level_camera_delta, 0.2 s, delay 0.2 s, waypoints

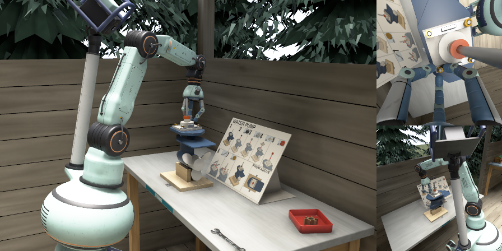R 14 310 1714, -7 98 -20, -94 0 33, 19, tips 0 -17 147, 15 9 146, -16 9 147. Base. Camera 1313, 0 20 98, 100 0 0

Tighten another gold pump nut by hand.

R500499500504446511501t500500500i499499500m500500500 B500500500
